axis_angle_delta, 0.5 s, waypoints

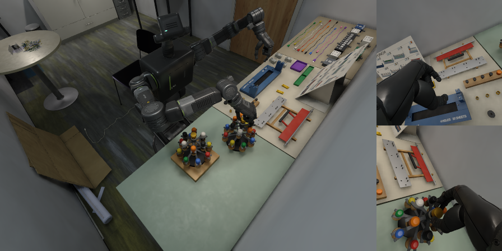R 561 5 213, 0 -1 -100, 80 60 0, 21, tips 16 29 124, 24 64 125, 6 66 125, -10 40 65, -22 39 59. L 400 399 279, 3 -20 -98, -99 -15 0, 21, tips 15 -22 124, 15 -72 126, 6 -43 74, -10 -40 66, -21 -39 59. Base. Camera 788 -553 913, -46 40 -80, 71 70 -6

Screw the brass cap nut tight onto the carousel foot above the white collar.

right position: 0.0 0.2 0.0; rotation: 0.00 0.00 -1.00 58.9; gripper: 0.6; thumb: 0.0 1.0 -0.3; index: -0.1 -0.4 -0.1; middle: 0.0 -0.5 -0.1; ring: 0.0 0.0 -0.6; little: 0.1 0.1 -0.5
left position: 0.0 0.1 0.0; gripper: 2.0; thumb: 0.0 0.0 0.0; index: 0.0 0.0 0.0; middle: 0.0 0.0 0.0; ring: 0.0 0.0 0.0; little: -0.1 0.0 -0.1
base: 0.0 0.0 0.0
